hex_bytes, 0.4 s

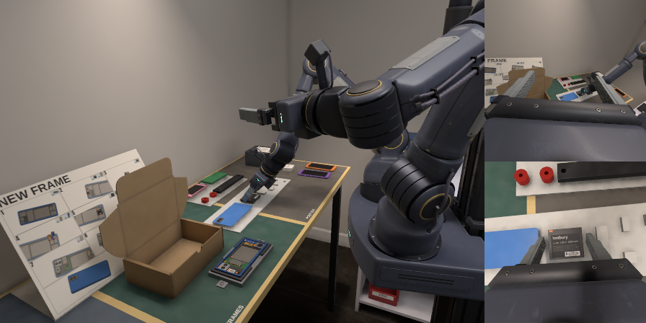R 9 517 1143, -52 81 27, 47 0 88, 75. L 52 101 610, -49 7 87, 87 -10 49, 110. Camera 549, -1 32 95, 100 4 0

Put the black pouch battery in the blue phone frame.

7FF7FF8058008008006FF800800800800800800000
